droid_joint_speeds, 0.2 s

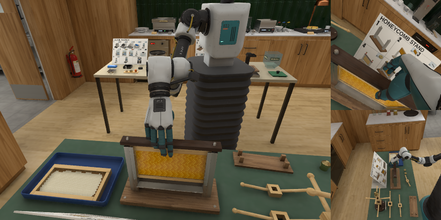R joints 34 21 93 19 -88 12, 584 -353 235, 4 9 -100, 99 -16 3, 57, tips 14 11 127, 22 85 128, 5 82 128, -13 58 111, -22 47 98. Torso joints 414. Base. Camera 1013 -396 599, -86 7 -50, 9 100 -2

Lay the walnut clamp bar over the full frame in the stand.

[-0.01, 0.01, 0.03, 0.00, -0.01, 0.01, 0.00, 0.005, -0.028, -0.013, 0.000, 0.031, -0.012, 0.006, 0.043, -0.006, 0.002, 0.010, -0.073, -0.001, 0.002, -0.096, 0.000, 0.000, 0.000, 0.00]
